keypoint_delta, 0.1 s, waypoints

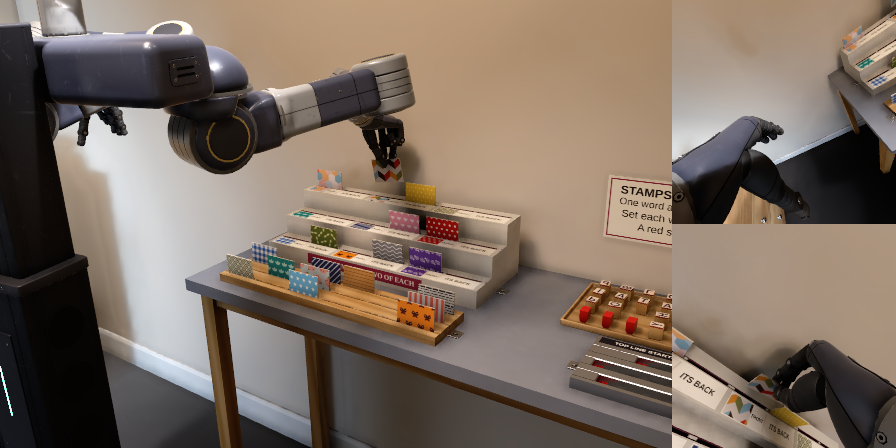R 99 365 1465, 21 97 6, 59 -18 79, 0, tips 15 38 125, 24 51 126, 7 53 126, -10 41 61, -21 40 55. L -538 270 1432, 0 100 0, -48 0 -88, 96, tips 15 12 123, 21 -106 124, 4 -106 125, -13 -107 122, -28 -104 102. Base. Camera 589, -2 33 94, 100 5 0

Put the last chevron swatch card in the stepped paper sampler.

R502520499498501498503499506t501506498i499497499m500497499r500499501l500500499 L500500499501500500501499500 B500500500
